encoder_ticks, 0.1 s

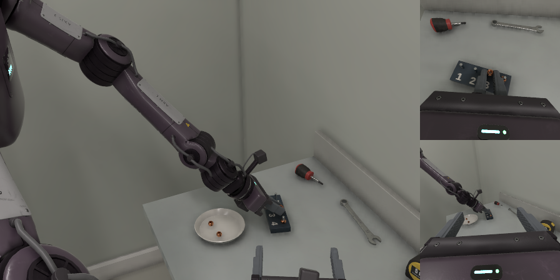R joints 29 59 -66 67 1 65 -131, 522 -274 254, 39 92 -7, 92 -39 0, 110. L joints 50 7 -108 37 -2 -30 -71, 648 88 42, 71 1 -70, 1 -100 0, 13. Torso joints 945. Camera 250 -806 842, 22 83 -52, 96 -29 -6
2375,2723,1298,2805,2058,2785,556,110,2612,2126,820,2472,2026,1706,1241,13,945

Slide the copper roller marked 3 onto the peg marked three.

2375,2723,1298,2804,2058,2786,556,110,2601,2105,819,2429,2031,1724,1241,0,945
